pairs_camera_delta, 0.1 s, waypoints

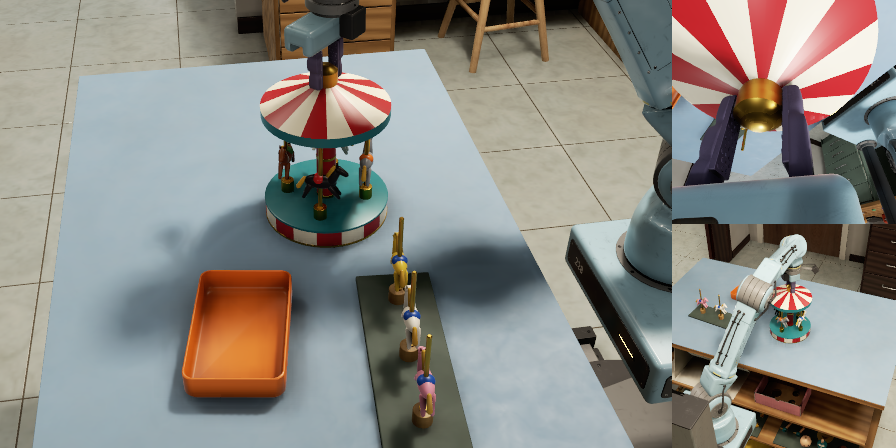R -4 -210 1184, 1 78 62, 57 -51 64, 32. Camera 1622, 0 -78 -62

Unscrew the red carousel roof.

position x=+0 y=+0 z=+0 rotation rx=+0.0 ry=+0.4 rz=+0.3 grip=+10
